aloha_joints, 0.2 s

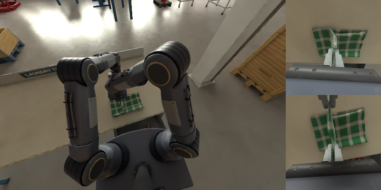R joints -50 45 -10 102 -22 39 59, 406 77 977, 19 4 -98, -1 -100 -4, 6. L joints -28 56 -21 70 -2 75 16, 521 76 979, -23 6 -97, -2 -100 -6, 7. Torso joints 569. Base. Head -12 57. Camera 42 -14 1569, 53 -11 -84, -20 -98 0
[-0.493, 0.973, -0.359, 1.216, -0.038, 1.317, 0.278, 0.06, -0.874, 0.788, -0.170, 1.776, -0.380, 0.685, 1.038, 0.06, 0.569, 0.000, 0.000, 0.000, -0.202, 1.002]

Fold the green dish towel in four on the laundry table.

[-0.521, 1.000, -0.369, 1.199, -0.046, 1.321, 0.319, 0.06, -0.832, 0.757, -0.159, 1.826, -0.379, 0.629, 1.005, 0.07, 0.569, 0.000, 0.000, 0.000, -0.202, 1.002]
